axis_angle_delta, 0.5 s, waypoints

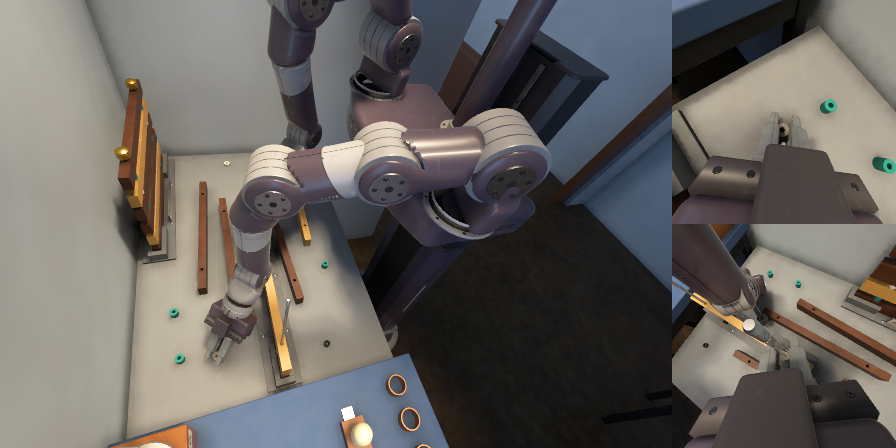R 354 -38 934, 51 42 -75, 64 -76 0, 18. L 493 197 750, 46 47 -75, 70 -71 -1, 17. Base. Camera 433 435 1522, -33 -55 -76, -93 30 19

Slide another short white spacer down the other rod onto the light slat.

right position: -0.1 -0.1 -8.0; rotation: -0.70 0.05 -0.71 0.2; gripper: 1.2
left position: -0.1 0.1 6.7; rotation: 0.58 0.71 0.40 0.8; gripper: 1.2
base: 0.0 0.0 0.0
